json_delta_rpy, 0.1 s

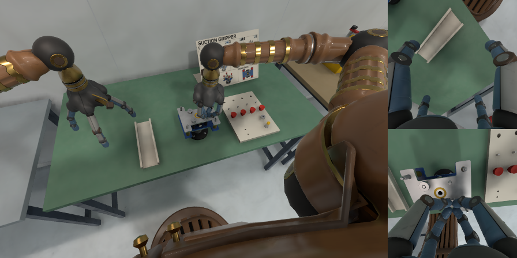R 531 -251 180, 0 0 -100, -83 -56 0, 10, tips 0 -16 176, 13 0 175, 0 14 175, -14 0 175. L 593 168 244, 0 0 -100, -100 6 0, 195, tips 0 110 179, 110 0 179, 0 -110 179, -109 0 179. Camera 103 -26 768, 52 -20 -83, -35 -94 0

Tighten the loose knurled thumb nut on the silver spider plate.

{"right": {"position": {"x": -0.2, "y": 0.1, "z": 0.5}, "rotation": {"roll": -0.2, "pitch": -0.4, "yaw": 0.9}, "grip": 0.00, "thumb": {"thumb_x": 0.0, "thumb_y": 6.5, "thumb_z": -3.4}, "index": {"index_x": -8.3, "index_y": 0.0, "index_z": -4.7}, "middle": {"middle_x": 0.0, "middle_y": -7.3, "middle_z": -4.8}, "ring": {"ring_x": 7.4, "ring_y": 0.0, "ring_z": -4.8}}}
